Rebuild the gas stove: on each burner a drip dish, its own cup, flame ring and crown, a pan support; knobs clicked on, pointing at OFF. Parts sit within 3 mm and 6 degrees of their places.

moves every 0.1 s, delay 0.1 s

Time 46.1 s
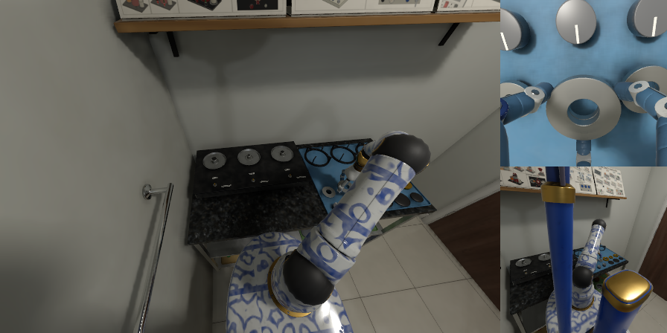C549 R616673372500600500413500549071t500456646i538522646m463522646e578562316

R450469513500512500500
R443478515500513501500
R439485515500513501500
R438490515500514501500
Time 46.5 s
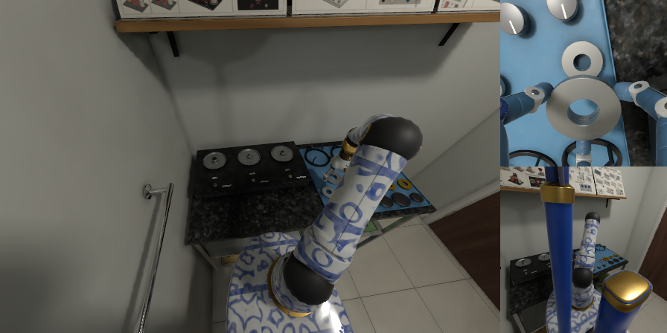C549 R593663377500600500423500564071t500456646i538522646m463522646e563553316

R438492516500514500500
R438493516500513500500
R438493516500513501500
R439492516500513501500
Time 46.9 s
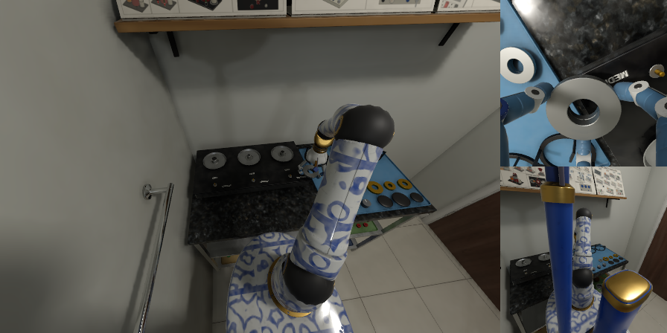C549 R565660384500600500438500579071t500456646i538522646m463522646e550549319

R439493515500513501500
R438493515501513501500
R438493516501513500500
R439493516500514500500
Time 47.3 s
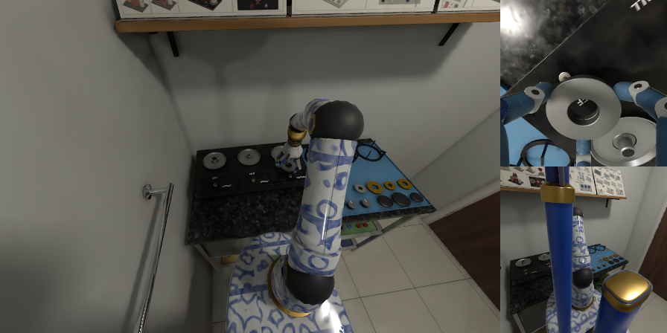C549 R538657391501600500455500589071t500456646i538522646m463522646e537549321

R439493516500514501500
R439492515501513501500
R439493515501513501500
R438493516501513500500
